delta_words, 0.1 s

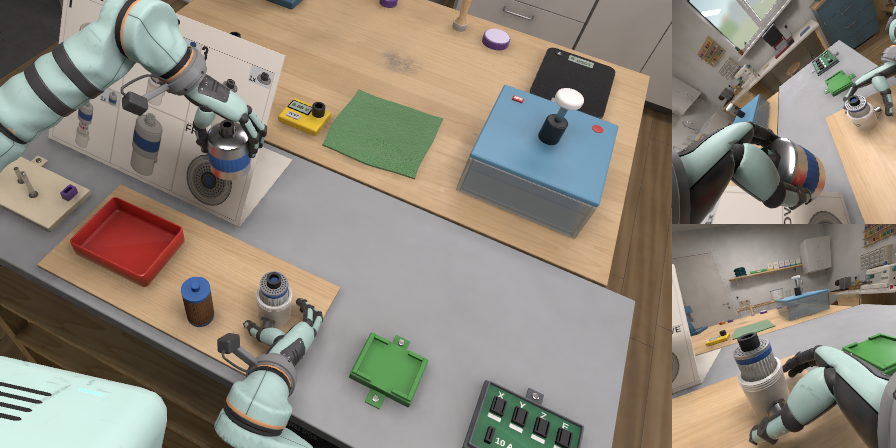R -17 745 408, -38 53 76, 90 0 44, 73, tips 13 -5 104, 18 79 105, 3 82 105. L -100 573 581, 0 100 0, -100 0 -1, 52, tips 13 -7 105, 17 -72 105, 4 -72 105. Base. Camera 778, 7 78 62, 100 -10 0

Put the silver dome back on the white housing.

R left 7 down 1 away 14 close 24t500514500i500488500m500487500 L right 15 down 6 near 30 tipaway 0 close 15t501466492i499522496m501513498 B500500500
